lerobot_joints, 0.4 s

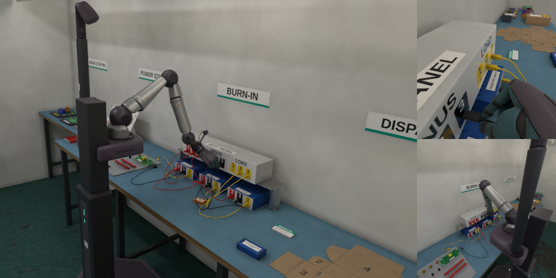R joints 1 58 -22 111 33 -28 61, 541 -238 170, 57 1 -82, 0 -100 -1, 0, tips 12 41 124, 16 57 127, 7 44 66, -10 42 58, -21 41 53. Torso joints 856. Base. Camera -727 -1516 887, 65 70 -29, 74 -67 5
{"j1.pos": 0.9, "j2.pos": 58.1, "j3.pos": -21.6, "j4.pos": 110.7, "j5.pos": 33.0, "j6.pos": -27.5, "j7.pos": 60.6, "grip.pos": 0, "thumb_x.pos": 11.8, "thumb_y.pos": 41.4, "thumb_z.pos": 123.9, "index_x.pos": 15.8, "index_y.pos": 56.6, "index_z.pos": 126.7, "middle_x.pos": 6.5, "middle_y.pos": 44.1, "middle_z.pos": 65.6, "ring_x.pos": -10.0, "ring_y.pos": 41.6, "ring_z.pos": 57.7, "little_x.pos": -21.3, "little_y.pos": 40.7, "little_z.pos": 52.6, "t1.pos": 855.7, "forward.pos": 0.0, "left.pos": 0.0, "turn_left.pos": 0.0}

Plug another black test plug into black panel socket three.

{"j1.pos": 2.1, "j2.pos": 56.4, "j3.pos": -20.5, "j4.pos": 113.2, "j5.pos": 30.3, "j6.pos": -29.7, "j7.pos": 61.6, "grip.pos": 18, "thumb_x.pos": 15.5, "thumb_y.pos": 25.1, "thumb_z.pos": 124.1, "index_x.pos": 15.0, "index_y.pos": 70.4, "index_z.pos": 124.1, "middle_x.pos": 6.5, "middle_y.pos": 43.5, "middle_z.pos": 74.2, "ring_x.pos": -10.0, "ring_y.pos": 40.5, "ring_z.pos": 65.4, "little_x.pos": -21.3, "little_y.pos": 39.7, "little_z.pos": 58.0, "t1.pos": 855.8, "forward.pos": 0.5, "left.pos": 0.0, "turn_left.pos": 0.1}
